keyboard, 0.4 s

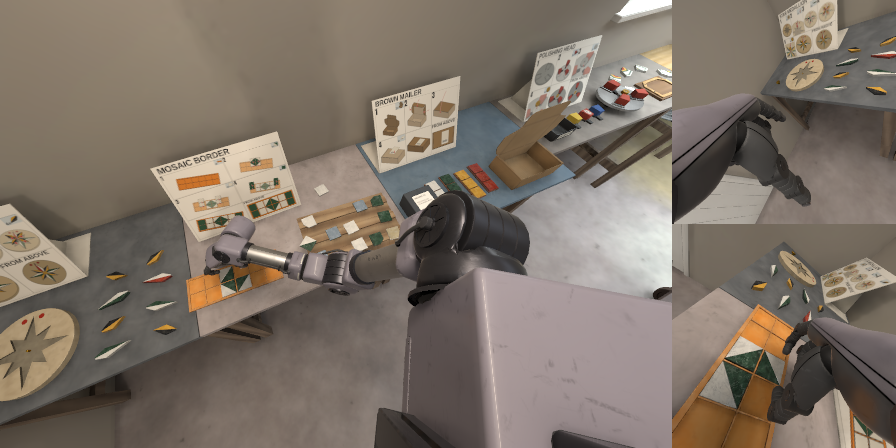R -373 798 266, -1 100 1, -96 -1 -27, 31, tips 15 15 110, 24 78 111, 5 44 71, -11 40 64, -27 38 58. L -449 559 -246, 0 100 0, 98 0 -20, 72, tips 15 12 123, 26 -105 125, 5 -44 74, -11 -40 66, -27 -38 60. Base. Head -78 61. Camera 848, 0 88 48, 100 0 0

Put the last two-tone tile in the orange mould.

R> d80 r10 w33 q12 little 0 0 1
